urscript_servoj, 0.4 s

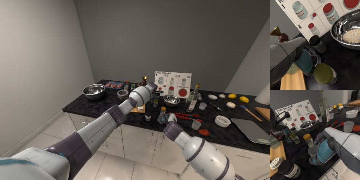R joints 48 31 -60 111 -2 -71 124, 713 10 963, 47 56 -68, 77 -64 0, 63, tips 21 16 154, 30 99 155, 6 99 154. L joints 70 12 -42 48 23 -63 30, 975 145 933, -1 1 -100, -99 -11 1, 62, tips 20 -15 153, 30 -96 155, 5 -98 155. Torso joints 551. Base. Camera 135 32 1555, 80 31 -51, 37 -93 0
servoj([0.8441, 0.5431, -1.0547, 1.9357, -0.0313, -1.2460, 2.1626]) # right
rq_move(121) # right
set_thumb([0.021, 0.016, 0.154]) # right
set_index([0.030, 0.099, 0.155]) # right
set_middle([0.006, 0.099, 0.154]) # right
servoj([1.2246, 0.2066, -0.7369, 0.8392, 0.4035, -1.1028, 0.5261]) # left
rq_move(123) # left
set_thumb([0.020, -0.015, 0.153]) # left
set_index([0.030, -0.096, 0.155]) # left
set_middle([0.005, -0.098, 0.155]) # left
set_torso([0.551])
set_base([0.000, 0.000, 0.0000])

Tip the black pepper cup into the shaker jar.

rq_move(120) # right
set_thumb([0.022, 0.015, 0.154]) # right
set_index([0.030, 0.100, 0.155]) # right
servoj([1.1783, 0.2730, -0.7172, 0.9456, 0.4972, -1.1099, 0.3928]) # left
rq_move(154) # left
set_thumb([0.023, -0.052, 0.146]) # left
set_index([0.030, -0.074, 0.151]) # left
set_middle([0.006, -0.084, 0.152]) # left
set_base([0.000, 0.000, 0.0001])
